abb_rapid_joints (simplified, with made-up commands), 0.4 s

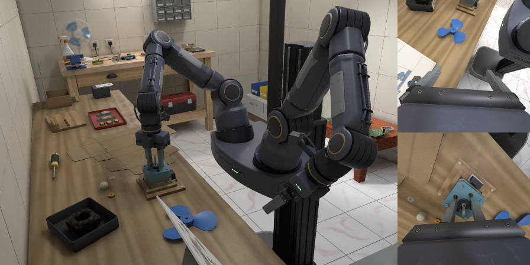R joints 5 47 38 103 -53 62 21, 434 -56 93, 0 0 -100, -66 75 0, 35. L joints 91 11 31 103 15 77 -137, 262 431 176, 23 -60 -76, -94 -35 0, 110. Torso joints 502. Base. Camera 713 983 640, -37 -85 -38, -91 42 -5
T_ROB_R: MoveAbsJ [4.8,46.6,38.5,103.2,-53.2,61.8,21.0], v10, fine, tool0;
T_ROB_R: g_MoveTo 35.2;
T_ROB_L: MoveAbsJ [91.2,10.7,30.9,103.3,15.3,77.2,-137.4], v10, fine, tool0;
T_ROB_L: g_MoveTo 109.8;
Set_torso [502.0];
Set_base [0.0,0.0,0.0];

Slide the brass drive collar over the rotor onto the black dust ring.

T_ROB_R: MoveAbsJ [4.7,45.5,39.2,102.9,-52.1,62.9,20.4], v20, fine, tool0;
T_ROB_R: g_MoveTo 40.4;
Set_base [0.1,0.1,0.0];
